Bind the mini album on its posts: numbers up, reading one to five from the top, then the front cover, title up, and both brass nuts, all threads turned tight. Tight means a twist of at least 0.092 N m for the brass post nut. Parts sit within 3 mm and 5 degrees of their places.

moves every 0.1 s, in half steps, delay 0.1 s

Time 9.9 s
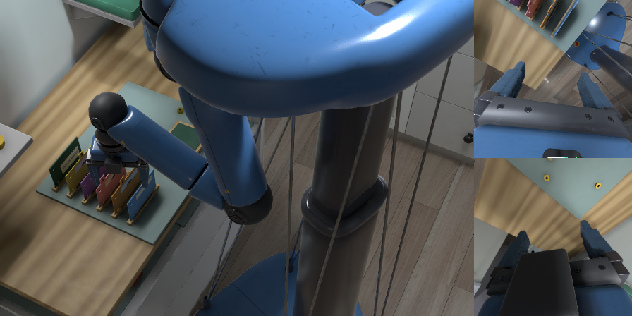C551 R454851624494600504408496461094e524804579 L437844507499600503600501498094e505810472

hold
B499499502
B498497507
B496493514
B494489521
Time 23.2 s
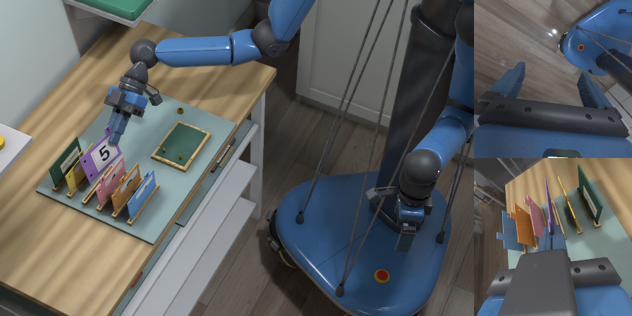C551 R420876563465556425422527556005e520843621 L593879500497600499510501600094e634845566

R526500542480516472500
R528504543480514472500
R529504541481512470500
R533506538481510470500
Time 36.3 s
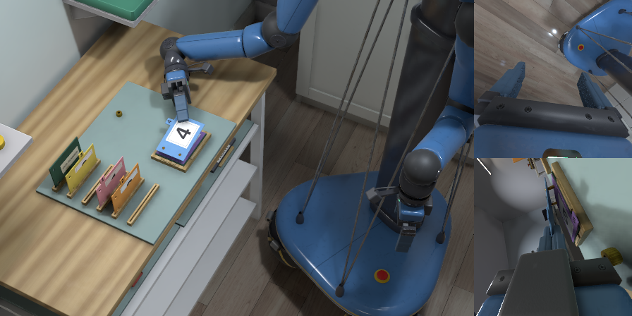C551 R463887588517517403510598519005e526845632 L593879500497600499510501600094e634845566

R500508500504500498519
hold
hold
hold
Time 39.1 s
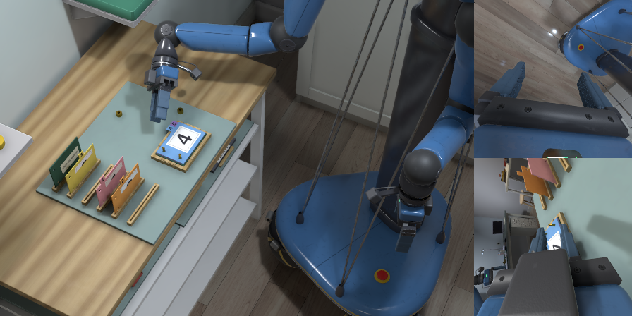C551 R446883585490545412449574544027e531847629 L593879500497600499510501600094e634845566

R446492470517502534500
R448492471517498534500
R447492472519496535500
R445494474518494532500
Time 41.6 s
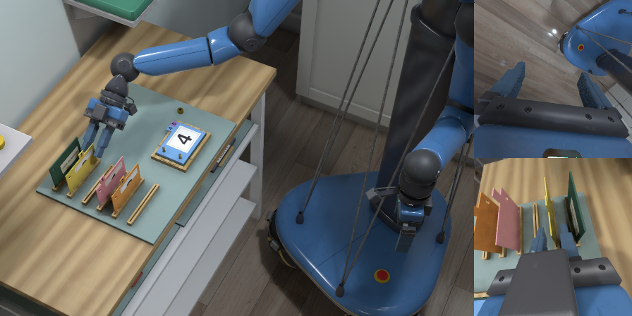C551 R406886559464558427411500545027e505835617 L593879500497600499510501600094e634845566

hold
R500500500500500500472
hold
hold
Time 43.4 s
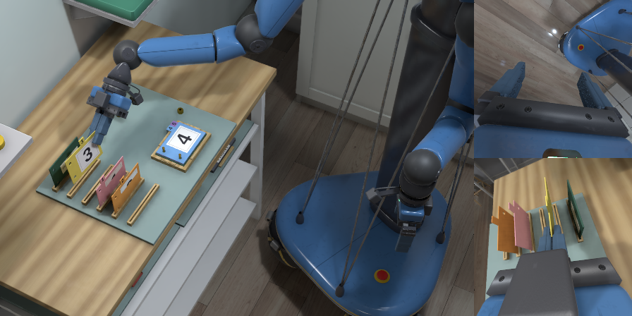C551 R410877563464558427416514552005e510838619 L593879500497600499510501600094e634845566

R537496532483518471500
R539498533483518471500
R541500532482516473500
R545502534480514472500
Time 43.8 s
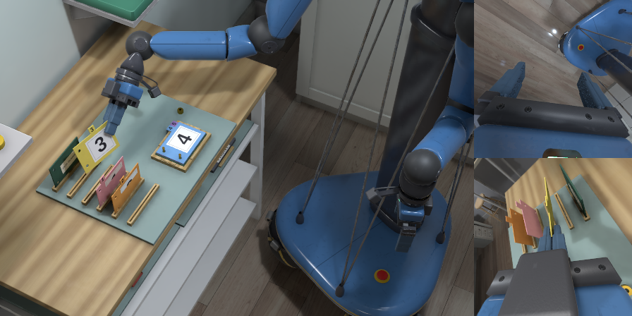C551 R418876569466556424430539560005e518842623 L593879500497600499510501600094e634845566

R548504533481512470500
R549506532479508469500
R550506530479506469500
R551506528479502469500
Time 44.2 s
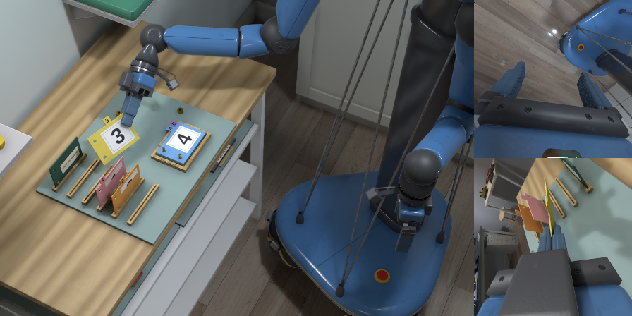C551 R428877577471551419447562558005e526845626 L593879500497600499510501600094e634845566

R553506525477500468500
R554506519476496469500
R555508517478492470500
R555506514478488470500
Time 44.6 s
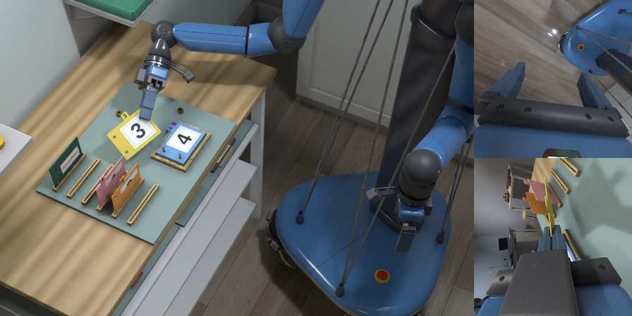C551 R438878582480544412463579548005e530847628 L593879500497600499510501600094e634845566

R553506513478488470500
R551508512480488472500
R549508511481486470500
R546510509485486467500
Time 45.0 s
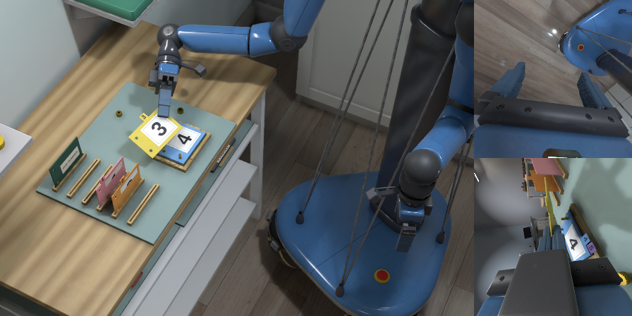C551 R452880585497529404481594529005e531847630 L593879500497600499510501600094e634845566

R541512509487486467500
R537516508492488470500
R531516507498490473500
R519510504499494483500
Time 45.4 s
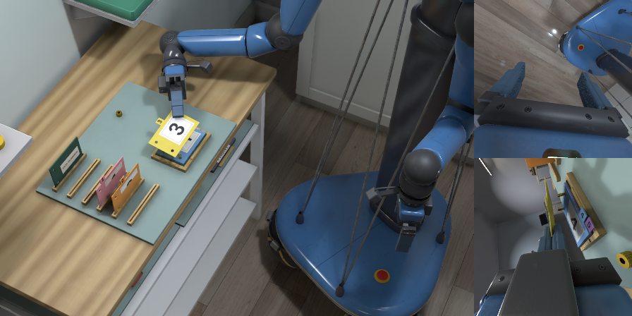C551 R461883587513518402502598519005e528846631 L593879500497600499510501600094e634845566

hold
hold
hold
R499506497
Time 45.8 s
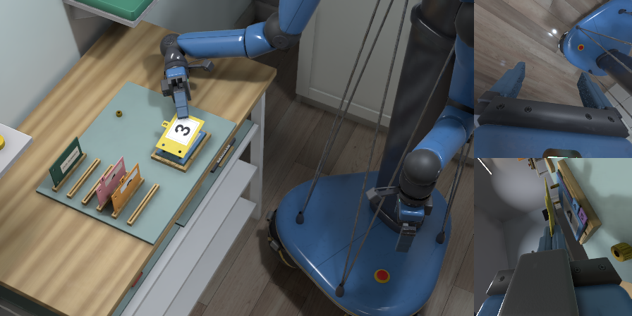C551 R464884588516517403509598518005e527846631 L593879500497600499510501600094e634845566

R499512497499500497500
R500514500
R500512500
R500512500503500499500
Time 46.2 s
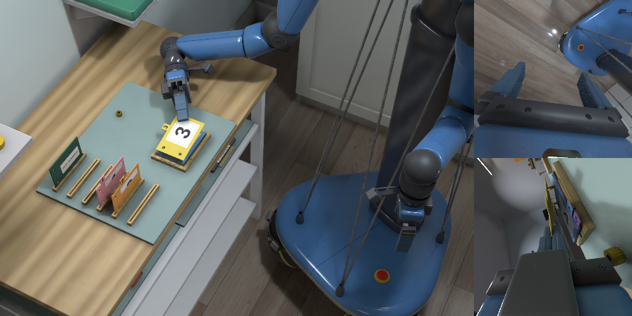C551 R464887587517516403510598518005e526845632 L593879500497600499510501600094e634845566

R500510500504500500517
R500506500
hold
hold
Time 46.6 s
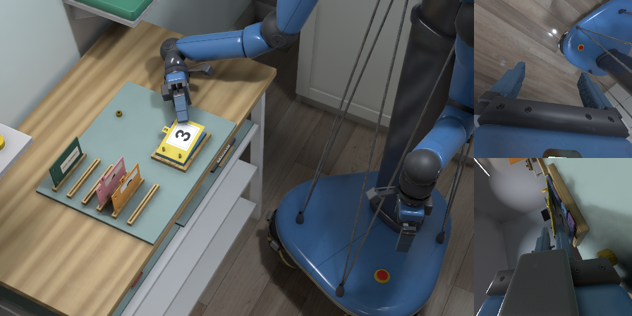C551 R463888587517518403510597520021e525845632 L593879500497600499510501600094e634845566

hold
hold
hold
hold
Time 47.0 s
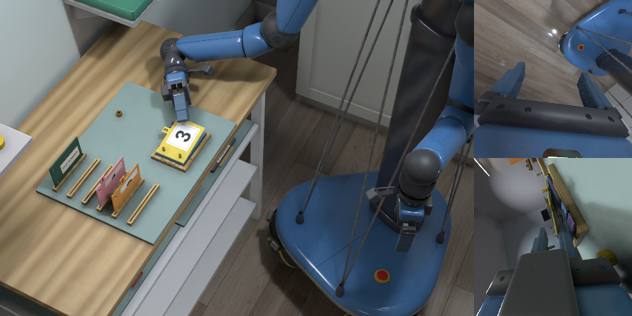C551 R463888587517518403510597520022e525845632 L593879500497600499510501600094e634845566

R503500507
R505500515
R508500521
R511500525
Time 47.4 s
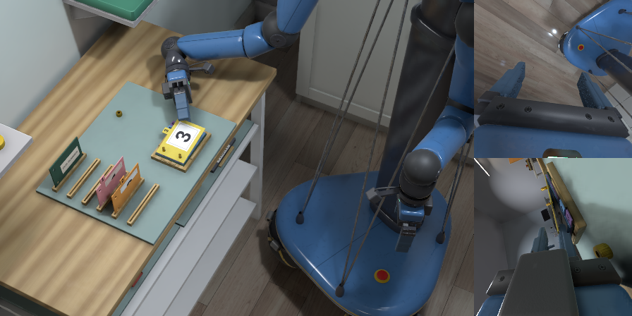C551 R464888589517518403510598520022e526845632 L593879500497600499510501600094e634845566

R511500528
R512498526
R507492516499498509500
R502488504500498519500
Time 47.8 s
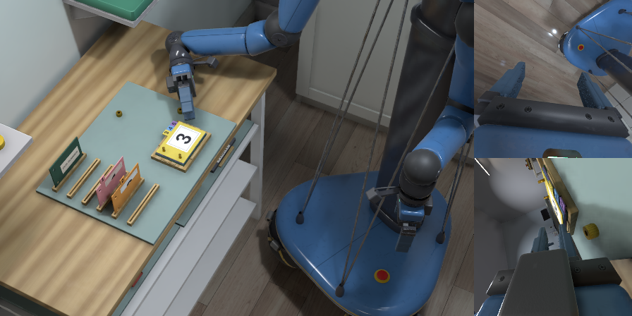C551 R467888595516518403509598520022e527845633 L593879500497600499510501600094e634845566

R497486493503498525500
R494484487506496529505
R491486480506496532500
R489490475507498535500
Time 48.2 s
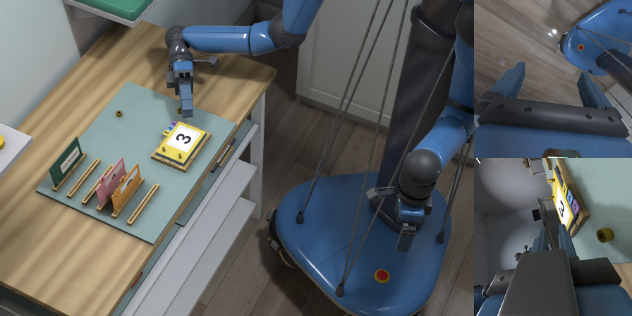C551 R466885593515524404489597523022e531846632 L593879500497600499510501600094e634845566

R485490470509498536500
R483490466509498536500
R479492464511498537500
R476494462513498536500
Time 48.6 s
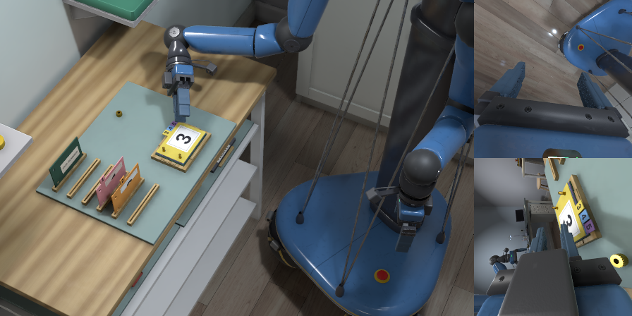C551 R462883586508534406463588529027e534847630 L593879500497600499510501600094e634845566

R475494459513500536500
R476494458513500536500
R475494457513498536500
R475494457514498534500
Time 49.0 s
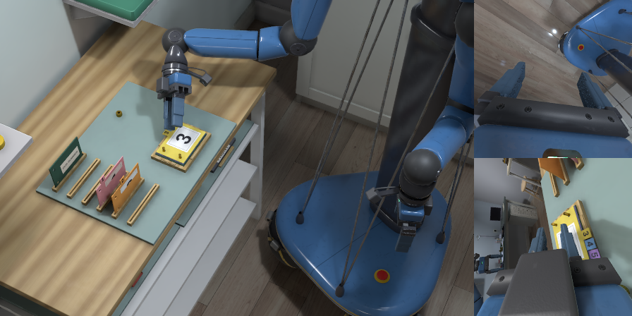C551 R457882577499545411440571537027e537848628 L593879500497600499510501600094e634845566

R473494456514500534500
R473494456514500534500
R474494458514498534500
R473494460516498535500
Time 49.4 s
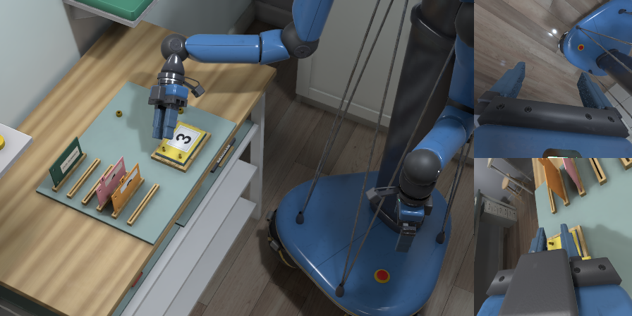C551 R451881568487553416424549543027e538848625 L593879500497600499510501600094e634845566

R473494460516498535500
R474496461515498533500
R474496466515498533500
R476494469514498532500
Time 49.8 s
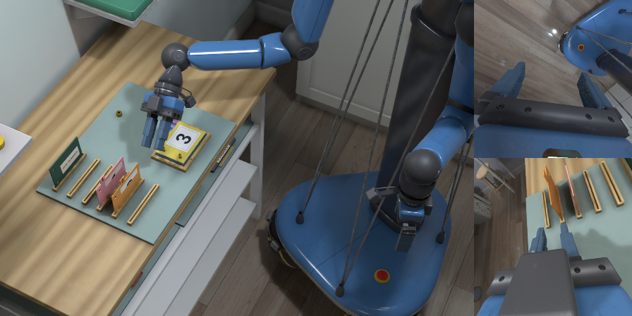C551 R445880560476557422415526545027e538848623 L593879500497600499510501600094e634845566

R480496472513498529500
R482498475512498523500
R490498485506498513500
hold
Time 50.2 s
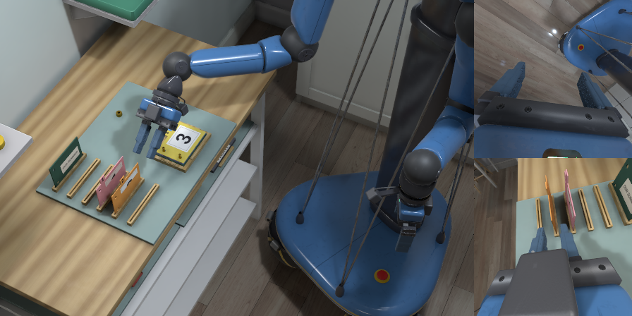C551 R440879553464559427411501545027e537848622 L593879500497600499510501600094e634845566

hold
hold
R497506493
R491514483
R484522472
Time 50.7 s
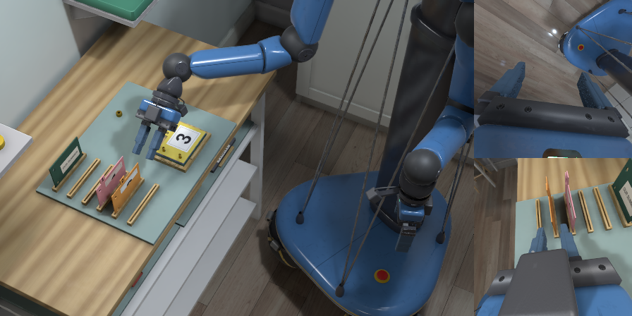C551 R440880552464558427411500545027e537848621 L593879500497600499510501600094e634845566

R482530464
R485526467
R491518480
R496506491
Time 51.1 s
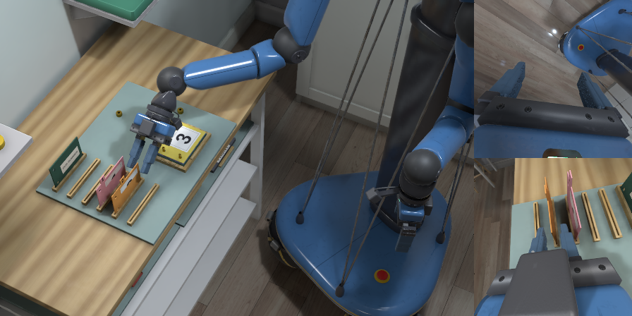C551 R437885546464558427411500545027e532847618 L593879500497600499510501600094e634845566

hold
hold
R500500500502500501472
hold
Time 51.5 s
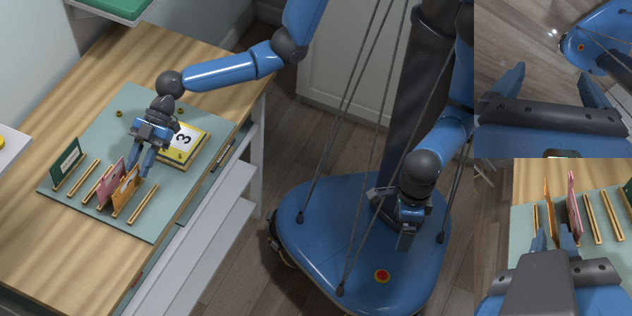C551 R436886544464558427411500545027e531846618 L593879500497600499510501600094e634845566

hold
hold
hold
hold
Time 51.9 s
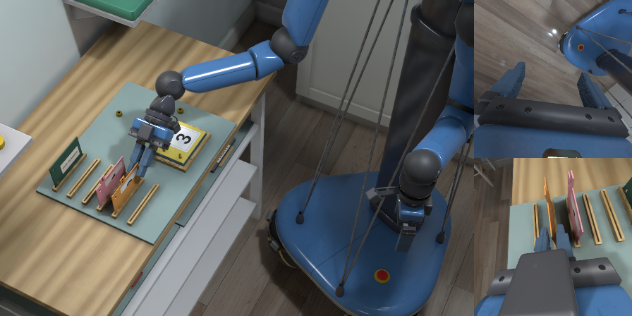C551 R436886544464559428411500545009e531846618 L593879500497600499510501600094e634845566

hold
hold
R500490500
R500480500
R502470501
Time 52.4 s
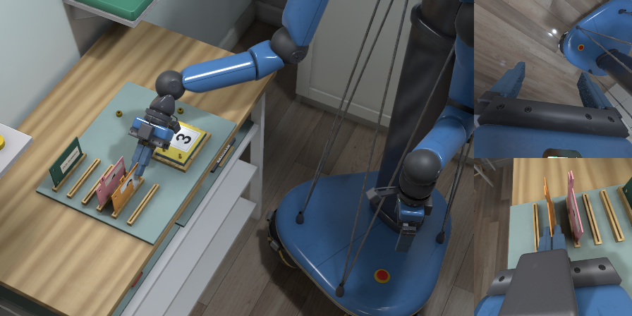C551 R436886544464559428411499545005e531846618 L593879500497600499510501600094e634845566

R502464501499500497500
R507470509495502490500
R512478514490502482500
R516484519487502476500
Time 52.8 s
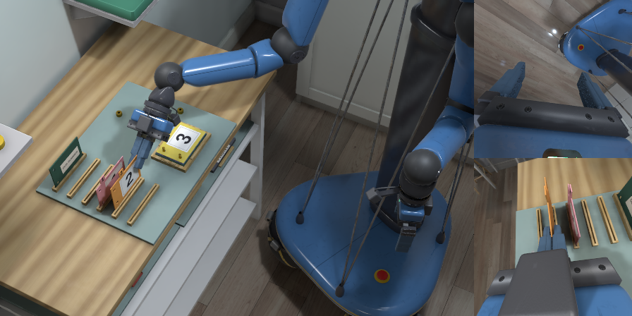C551 R437879545465559427411503545005e531846618 L593879500497600499510501600094e634845566

R519488523484504472500
R521492527484504469500
R524496531483502466500
R524498533484502465500
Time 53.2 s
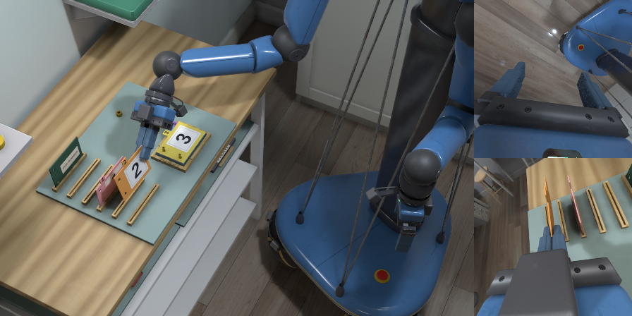C551 R441876550475556421415526546005e532847620 L593879500497600499510501600094e634845566

R524500533484502465500
R523502535483502466500
R525502536483502466500
R526504539486502466500
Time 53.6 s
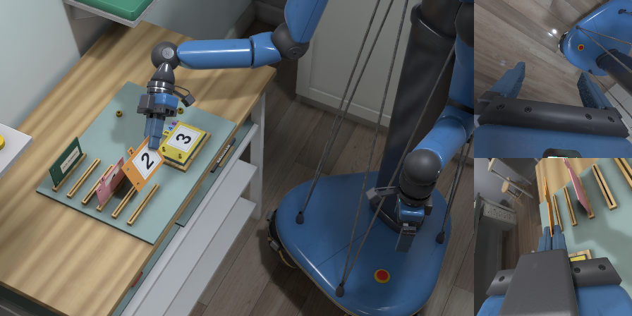C551 R446876558488551415427553542005e532847623 L593879500497600499510501600094e634845566

R526506542487502464500
R525508541487502464500
R525510541487502464500
R525512541487500464500
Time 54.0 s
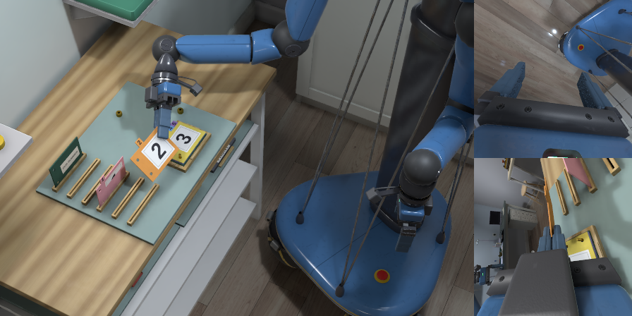C551 R452877566499543410445575536005e532847625 L593879500497600499510501600094e634845566

R523512539487500464500
R521510538489502463500
R521510538491502464500
R521510536490502466500
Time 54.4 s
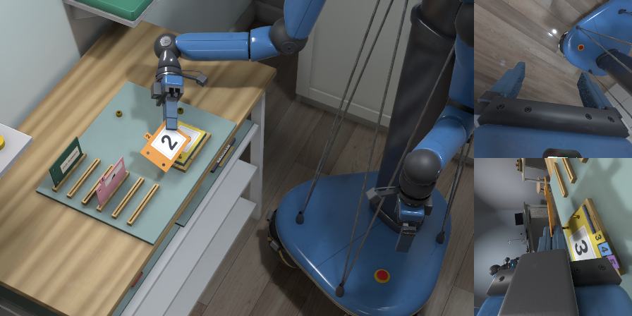C551 R457880575508532406469591529005e531847628 L593879500497600499510501600094e634845566

R519512535490500466500
R517512534492500467500
R515510530494500471500
R513508524495500474500
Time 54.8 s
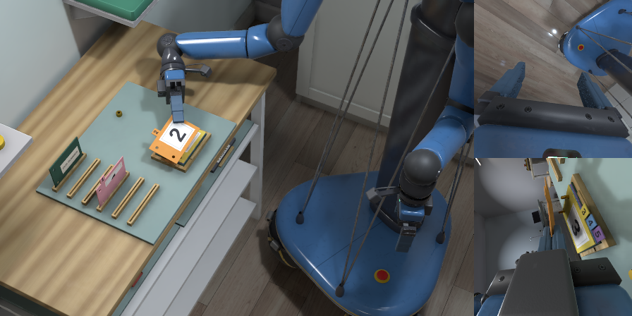C551 R461883583514522404493597522005e529846630 L593879500497600499510501600094e634845566

R511508521495500478500
R506504513498500487500
hold
hold
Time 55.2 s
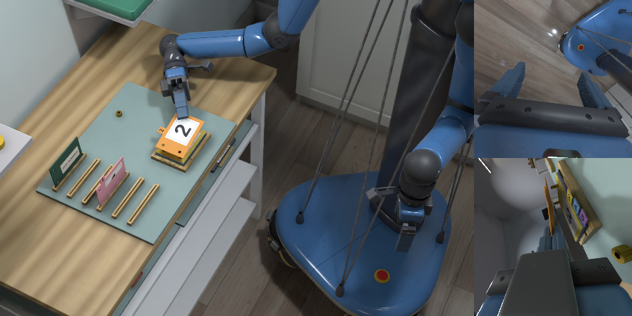C551 R463884588517517403509598518005e527845632 L593879500497600499510501600094e634845566

R501500498
hold
hold
R500506500498502499500
R501512498
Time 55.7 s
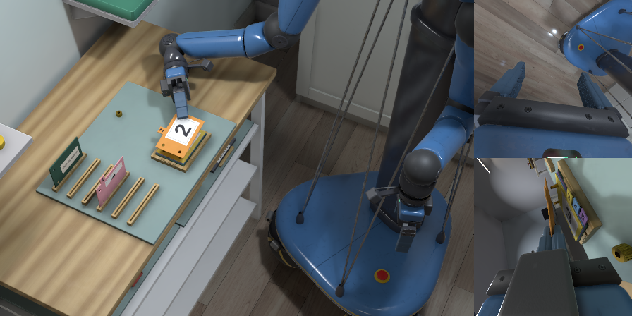C551 R463884588517517403509598519005e527845631 L593879500497600499510501600094e634845566

R501512498498500499500
R500512500
R500512500501500498500
R500510500503500499515
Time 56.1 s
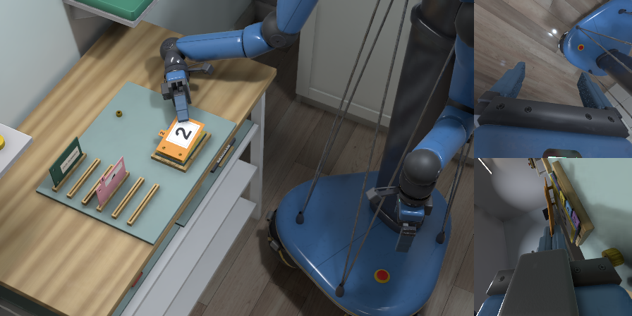C551 R464887587517516403510598517005e525845632 L593879500497600499510501600094e634845566

R500506500
hold
hold
hold
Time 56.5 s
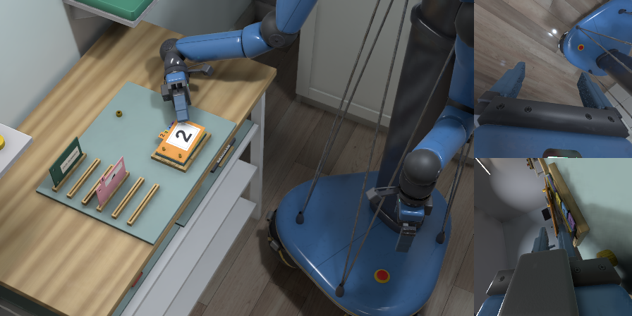C551 R463888587517517403510598519020e525845632 L593879500497600499510501600094e634845566

hold
R503500507
R505500515
R508498521
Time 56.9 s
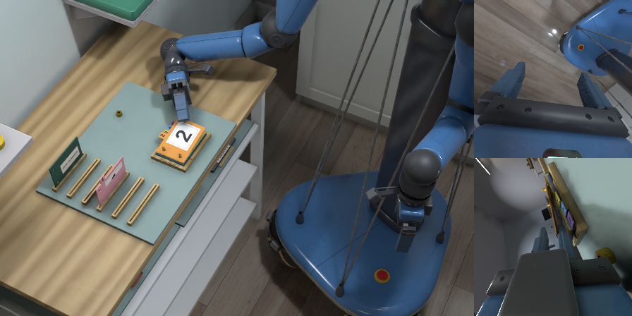C551 R464888588517517403510598519020e525845632 L593879500497600499510501600094e634845566

R511498525
R511500528
R510500527
R505494519501498510500
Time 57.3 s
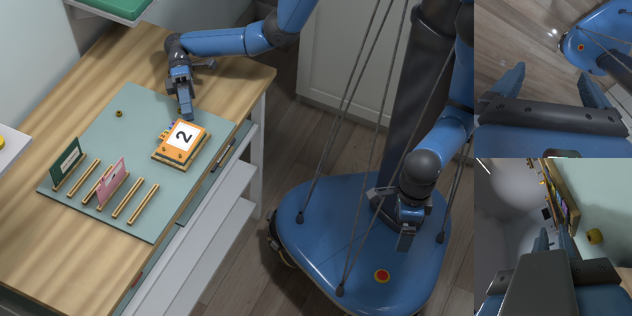C551 R466888594517517403510598519020e526845633 L593879500497600499510501600094e634845566

R499486506502498520500
R493484496503498525500
R490484489503498530507
R483484485505496534500
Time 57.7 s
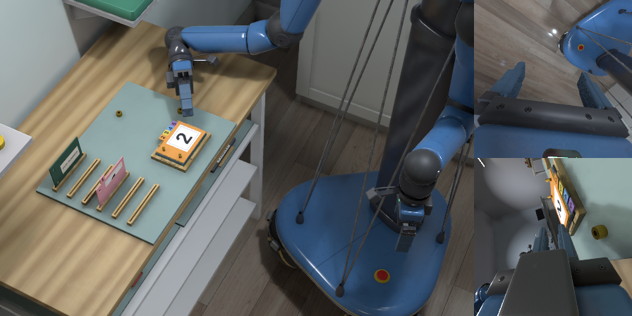C551 R465886595515521403495598521020e529846633 L593879500497600499510501600094e634845566

R480486479507496535500
R476490474509498536500
R475492471509498536500
R473492467511500537500
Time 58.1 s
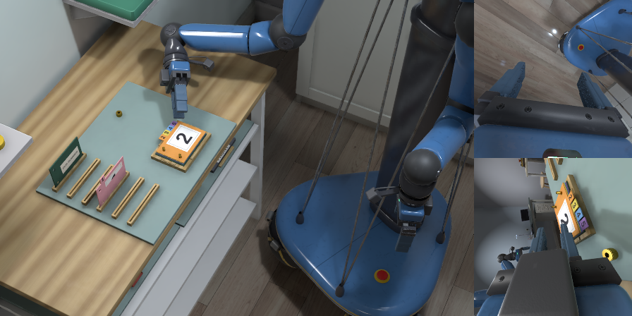C551 R461883590511530405469591526027e531846631 L593879500497600499510501600094e634845566

R470494465512500538500
R466494463513500536500
R464494462513500536500
R465494461514500534500
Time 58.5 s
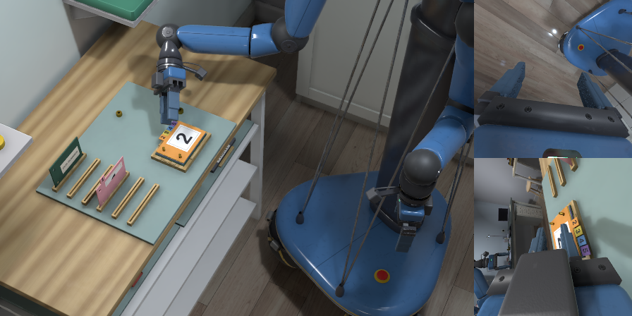C551 R454882582501541409445576534027e532847629 L593879500497600499510501600094e634845566

R465494461514500534500
R464496459514500534500
R464496462516498535500
R464494462516498535500
